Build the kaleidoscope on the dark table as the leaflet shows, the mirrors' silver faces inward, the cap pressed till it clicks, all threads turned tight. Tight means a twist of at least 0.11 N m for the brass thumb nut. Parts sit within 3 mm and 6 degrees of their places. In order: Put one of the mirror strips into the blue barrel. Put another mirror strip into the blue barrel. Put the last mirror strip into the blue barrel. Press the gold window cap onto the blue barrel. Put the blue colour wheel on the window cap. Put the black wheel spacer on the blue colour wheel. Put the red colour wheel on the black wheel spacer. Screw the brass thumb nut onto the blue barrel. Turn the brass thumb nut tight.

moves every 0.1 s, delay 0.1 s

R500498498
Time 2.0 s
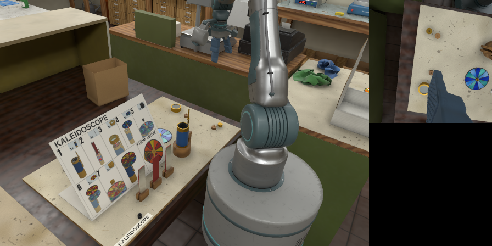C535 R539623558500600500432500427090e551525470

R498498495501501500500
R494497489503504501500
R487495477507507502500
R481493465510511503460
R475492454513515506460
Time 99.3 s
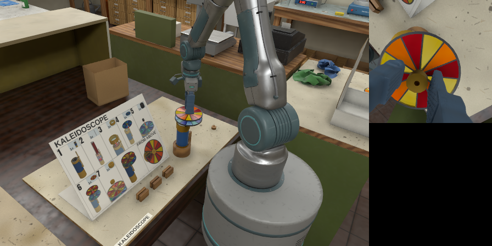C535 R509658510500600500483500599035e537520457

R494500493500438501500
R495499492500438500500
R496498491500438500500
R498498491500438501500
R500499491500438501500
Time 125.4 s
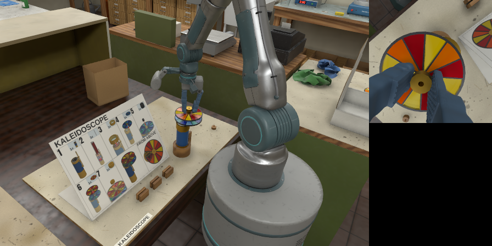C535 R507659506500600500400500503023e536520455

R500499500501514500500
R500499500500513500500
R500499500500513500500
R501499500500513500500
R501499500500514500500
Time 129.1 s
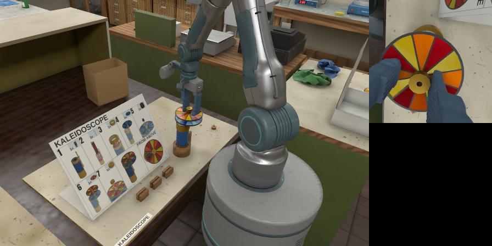C535 R508659508500600500429500570040e536520457

R500494499
R499489500501500500500
R499482500502500501500
R500472498505500503500
R502462496508500505500
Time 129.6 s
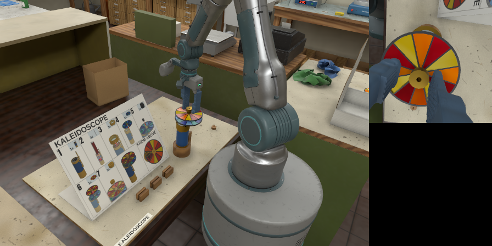C535 R507655509500600501429499570040e537519454

R503452495513500507500
R503447494516500508500
R503450493517500509500
R503458494515500508500
R502470496511500506500
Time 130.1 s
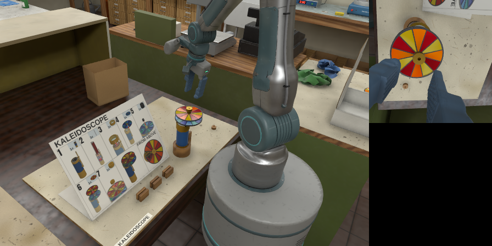C535 R509632507487596523430474567040e552509428

R501481498507500504500
R501491499
hold
R501499499
hold
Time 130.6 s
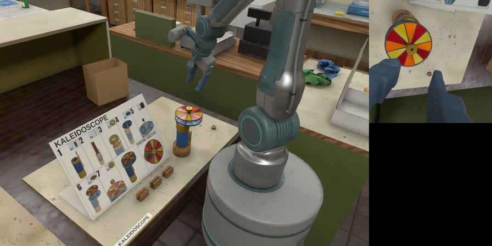C535 R509624506481592534432462563040e558507417

hold
hold
hold
hold
hold
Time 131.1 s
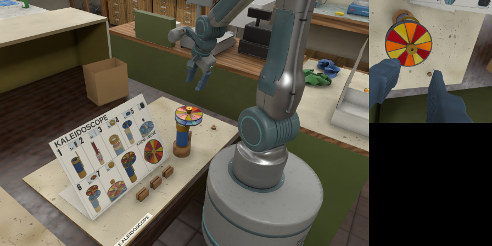C535 R509624506481592534432462563040e558507417

hold
hold
hold
hold
hold
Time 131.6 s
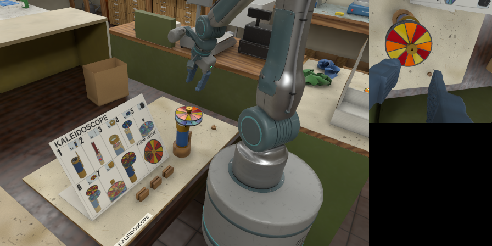C535 R509624506481592534432462563040e558507417

done
